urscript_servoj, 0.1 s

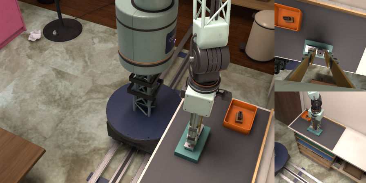R joints 53 41 121 1 18 -58, 424 -514 93, 0 0 -100, 8 -100 0, 41. Torso joints 160. Base. Camera 546 -1182 976, -31 62 -72, 90 44 -1
servoj([0.9183, 0.7207, 2.1134, 0.0104, 0.3095, -1.0107])
rq_move(196)
set_torso([0.160])
set_base([0.000, 0.000, 0.0000])

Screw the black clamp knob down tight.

servoj([0.9182, 0.7205, 2.1137, 0.0103, 0.3091, -1.0029])
rq_move(254)
set_base([0.000, 0.000, 0.0002])
